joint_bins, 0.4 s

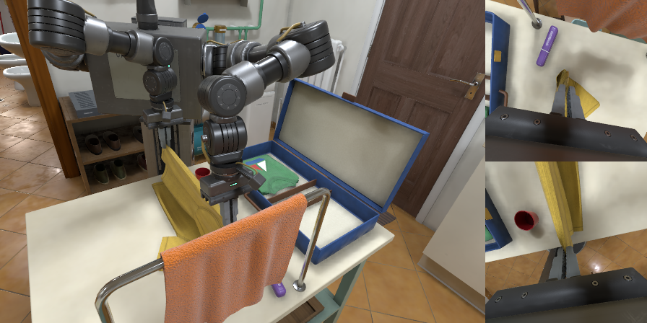R joints 112 -22 -92 126 -70 11 26, 227 70 156, 0 -1 -100, 55 -83 0, 4. L joints 114 32 -120 102 -71 6 11, 563 290 157, 15 10 -98, 55 -83 0, 6. Torso joints 701. Base. Camera 1030 282 624, -84 5 -54, 1 100 7

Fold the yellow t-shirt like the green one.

118 134 115 133 129 116 124 9 117 119 128 118 133 123 129 11 128 128 128 128
